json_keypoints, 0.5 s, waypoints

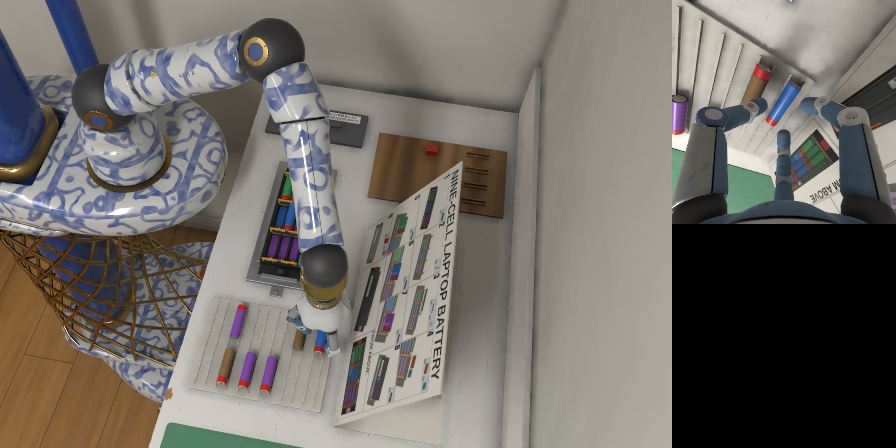R 480 -233 43, 0 -1 -100, 100 -1 0, 44, tips 0 -30 147, 26 15 146, -26 15 146. Base. Camera 566 -728 1213, -8 53 -85, 99 17 2
{"arm": {"points": [479.4, -231.7, 163.2, 447.8, -232.5, 43.1, 511.8, -233.3, 43.3], "thumb": [0.0, -30.1, 146.6], "index": [25.9, 14.9, 146.4], "middle": [-26.1, 14.8, 146.3]}, "base": [0.0, 0.0, 0.000]}

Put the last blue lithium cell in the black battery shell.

{"arm": {"points": [480.2, -231.9, 153.1, 460.0, -232.2, 32.9, 502.8, -232.4, 33.3], "thumb": [0.0, -17.9, 146.6], "index": [16.1, 9.2, 146.4], "middle": [-16.3, 9.1, 146.3]}, "base": [0.1, 0.0, 0.000]}
